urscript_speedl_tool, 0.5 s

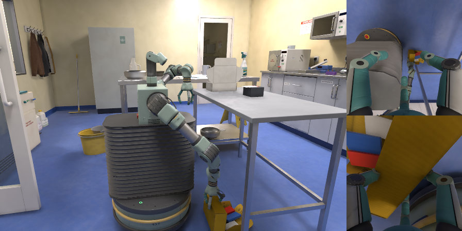R 248 928 1209, -1 100 0, -99 -1 -12, 67, tips 0 -50 146, 30 22 146, -30 22 146. L 101 297 1566, 0 100 0, 77 0 64, 79, tips 0 48 146, 41 -24 146, -41 -23 147. Base. Camera 1071, 0 25 97, 100 1 0

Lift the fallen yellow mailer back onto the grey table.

speedl(in_tool([-0.001, -0.001, -0.001, 0.00, 0.01, 0.00]), a=5) # right
rq_move(184) # right
set_thumb([0.000, -0.004, 0.001]) # right
set_index([0.003, 0.001, 0.001]) # right
set_middle([-0.001, 0.003, 0.001]) # right
speedl(in_tool([0.002, -0.001, -0.001, 0.00, 0.00, 0.00]), a=5) # left
rq_move(112) # left
set_thumb([0.000, 0.000, 0.000]) # left
set_index([0.000, 0.000, 0.000]) # left
set_middle([0.000, 0.000, 0.000]) # left
set_base([-0.150, 0.000, 0.000])
